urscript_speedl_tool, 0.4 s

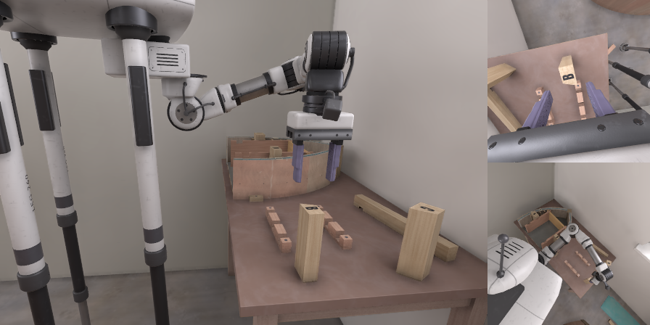R 141 156 481, 0 100 1, -99 0 -15, 58. Base. Camera 386, 1 27 96, 100 -2 0

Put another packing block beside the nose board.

speedl(in_tool([0.013, 0.003, 0.016, 0.00, 0.00, -0.02]), a=5)
rq_move(120)
set_base([0.000, 0.000, 0.000])
